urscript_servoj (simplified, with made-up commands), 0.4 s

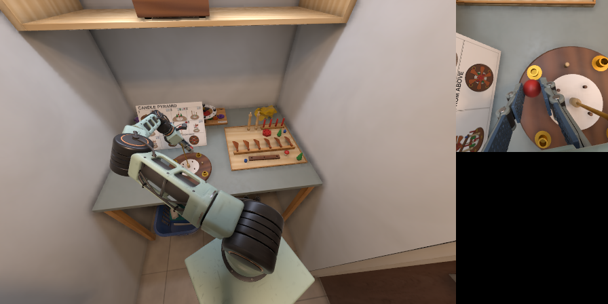R joints -33 78 -58 64 37 61 83, 656 -48 110, -2 -42 -91, -100 7 -1, 30. Torso joints 436. Base. Camera -13 93 790, 56 -35 -74, -53 -85 0
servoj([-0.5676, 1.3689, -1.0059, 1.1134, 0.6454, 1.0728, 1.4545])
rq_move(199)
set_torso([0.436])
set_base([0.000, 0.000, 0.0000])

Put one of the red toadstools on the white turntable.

servoj([-0.6980, 1.4001, -1.0191, 1.1145, 0.6758, 1.1543, 1.6463])
rq_move(205)
